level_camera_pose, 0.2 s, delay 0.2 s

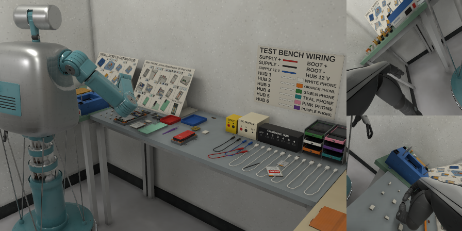R -359 703 1966, 0 100 0, -68 1 73, 2, tips 18 34 106, 19 57 108, 7 44 65. L -931 823 1856, 0 100 0, -44 0 -90, 96, tips 15 12 123, 21 -106 124, 4 -106 125. Base. Camera 1543, 0 36 93, 100 1 0
R410676742500600500432501573002t500500500i500500500m500500500 L267706714500600500456500410096t500500500i500500500m500500500 B500500500

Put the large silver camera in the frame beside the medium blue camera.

R428675741500600499430501571000t500503499i500497498
